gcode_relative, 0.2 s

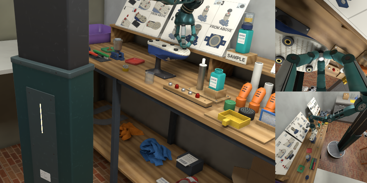R 597 -142 180, -5 -15 -99, -29 -95 15, 13, tips 0 -15 152, 13 7 152, -13 7 152. Base. Camera -748 -641 504, 81 45 -38, 50 -86 6

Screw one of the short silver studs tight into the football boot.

G91 G1 X0.6 Y0.0 Z0.4 A0.5 B-0.2 C-24.1 S0.0
